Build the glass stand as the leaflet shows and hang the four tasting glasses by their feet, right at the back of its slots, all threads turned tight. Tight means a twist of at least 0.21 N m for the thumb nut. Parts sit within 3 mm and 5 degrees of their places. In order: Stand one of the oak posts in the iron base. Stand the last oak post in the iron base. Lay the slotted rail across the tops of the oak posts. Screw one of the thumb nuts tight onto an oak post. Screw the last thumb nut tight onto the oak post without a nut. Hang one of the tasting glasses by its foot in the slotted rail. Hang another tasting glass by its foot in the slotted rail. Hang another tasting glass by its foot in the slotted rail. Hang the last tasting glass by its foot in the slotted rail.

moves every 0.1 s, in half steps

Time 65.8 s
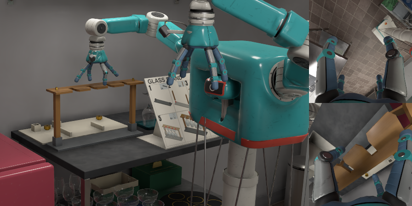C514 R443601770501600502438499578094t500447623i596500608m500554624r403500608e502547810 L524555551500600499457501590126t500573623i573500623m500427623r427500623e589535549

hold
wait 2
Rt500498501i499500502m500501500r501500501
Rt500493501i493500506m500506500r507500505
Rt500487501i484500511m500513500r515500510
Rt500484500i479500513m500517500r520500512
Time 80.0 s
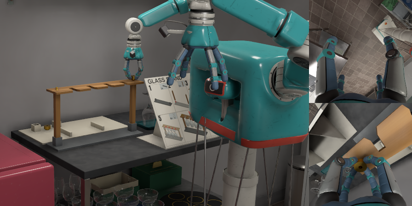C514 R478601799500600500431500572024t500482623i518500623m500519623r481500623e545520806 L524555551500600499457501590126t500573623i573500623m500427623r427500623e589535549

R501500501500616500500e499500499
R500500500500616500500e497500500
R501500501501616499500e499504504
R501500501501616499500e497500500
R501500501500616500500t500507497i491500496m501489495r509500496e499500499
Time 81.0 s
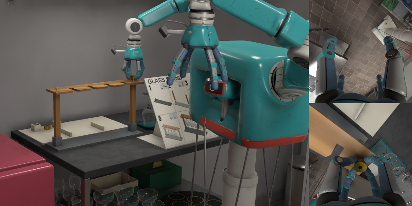C514 R478601800500600500583500556029t500479623i521500623m500522623r478500623e544518805 L524555551500600499457501590126t500573623i573500623m500427623r427500623e589535549

R500498500500406500500t500494500i506500500m500506500r494500500
R501498501499382501500e509532525
R500498500499380501500i504500500r497500500
R500498500499380501500
R500496500500380500500
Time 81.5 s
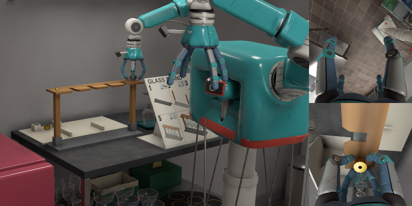C514 R478601799500600500491500600040t500473623i527500623m500527623r473500623e546525810 L524555551500600499457501590126t500573623i573500623m500427623r427500623e589535549

R500496500500378500500
R500498500500378500500e503526517
R501498501499380501500
R501498501499380501500
R501498501500380500500
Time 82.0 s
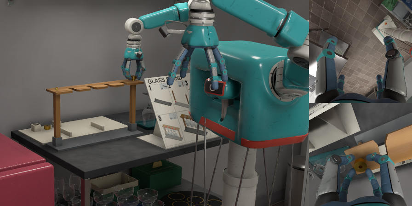C514 R478601800500600500411500546040t500473623i527500623m500527623r473500623e547531814 L524555551500600499457501590126t500573623i573500623m500427623r427500623e589535549

R501498499500378500500e499524513
R500498500500380500500
R500498500499380501500
R500498500500378500500
R500496500500378500500e500520508
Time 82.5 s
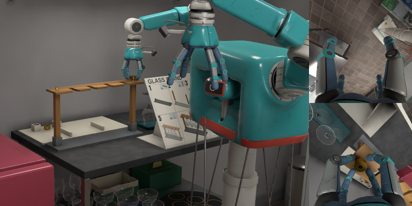C514 R478601799500600500427500431040t500473623i527500623m500527623r473500623e548536816 L524555551500600499457501590126t500573623i573500623m500427623r427500623e589535549

R500498500500380500500
R501498501499380501500
R503498500499380501500
R503498500500378500500e497520509
R500498500500378500500
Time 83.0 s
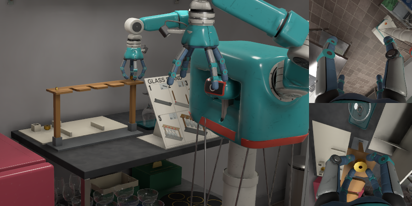C514 R478601799500600500530500405040t500473623i527500623m500527623r473500623e548540818 L524555551500600499457501590126t500573623i573500623m500427623r427500623e589535550

R500498500500380500500
R500498500500380500500e500516506
R500498500500380500500t500504500i496500500m500496500r504500500
R501496501499380501500t500505500i495500500m500495500r505500500
R501496501499388501500t500505500m500495500
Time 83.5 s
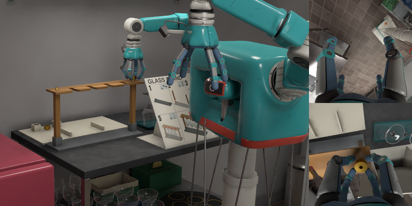C514 R478601800500600500599500484034t500477623i524500623m500524623r476500623e548544820 L524555551500600499457501590126t500573623i573500623m500427623r427500623e589535549

R501498501500428500500t500505500i495500500m500495500r505500500e499512504
Rt500505500i495500500m500495500r505500500
R500498500500496500500t500501500i499500500m500499500r501500500
Rt500504499i495500498m500494498r506500498
Rt500507496i490500495m500489494r510500495
Rt500509496i487500494m500486494r513500494
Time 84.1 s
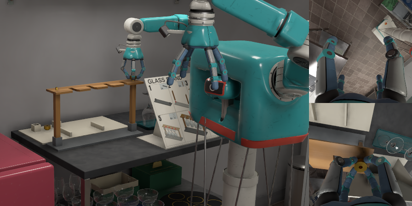C514 R478601800500600500600500506025t500481623i519500622m500520623r481500622e547546820 L524555551500600499457501590126t500573623i573500623m500427623r427500623e589535549

R500498500500508500500
R500498500500550500500t500505498i493500497m500492497r507500497
R501498501500594500500
R501498501500614500500e501488496
R500498500500618500500
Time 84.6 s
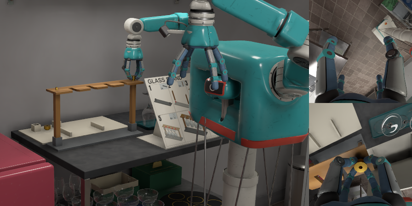C514 R478601800500600500581500442025t500481623i519500622m500520623r481500622e548543820 L524555551500600499457501590126t500573623i573500623m500427623r427500623e589535549

R500498500500618500500
R503498500501618499500e501488496
R503498500501620499500
R500498500501620499500
R500498500500620500500
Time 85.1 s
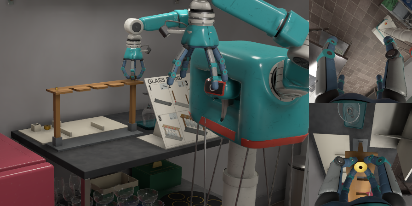C514 R478601799500600500485500401025t500481623i519500622m500520623r481500622e548539818 L524555551500600499457501590126t500573623i573500623m500427623r427500623e589535549

R500498500500618500500e500488494
R501498501501618499500
R500498500501618499500
R500498500500620500500e500484494
R501498501500620500500
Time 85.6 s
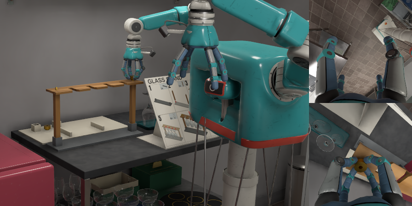C514 R478601799500600500405500469025t500481623i519500622m500520623r481500622e547535816 L524555551500600499457501590126t500573623i573500623m500427623r427500623e589535550

R501498501500620500500
R501498501501618499500
R500498500501620499500e497484492
R500498500500620500500
R501498501500620500500
